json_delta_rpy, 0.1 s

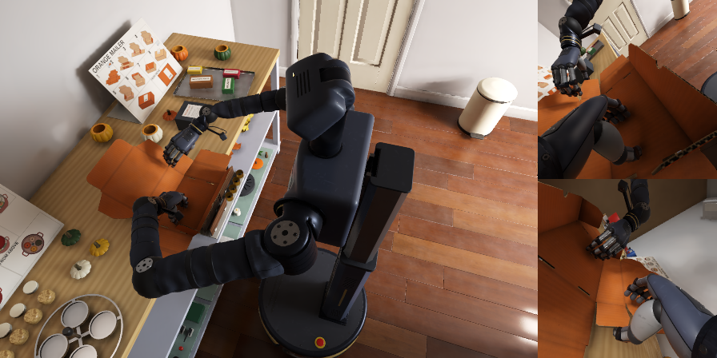R 628 -158 911, 45 32 -83, 11 90 41, 58, tips 14 9 124, 21 81 125, 4 82 125, -12 82 122, -28 84 109. L 535 38 867, 1 0 -100, 1 100 0, 57, tips 15 -10 124, 21 -81 125, 4 -82 125, -12 -82 122, -27 -84 109. Base. Camera -7 539 1951, 20 -55 -81, -95 -30 -3

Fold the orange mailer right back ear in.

{"right": {"position": {"x": -6.4, "y": 9.0, "z": 4.6}, "rotation": {"roll": -2.8, "pitch": 2.1, "yaw": -0.8}, "grip": 0.57}, "left": {"grip": 0.43}}
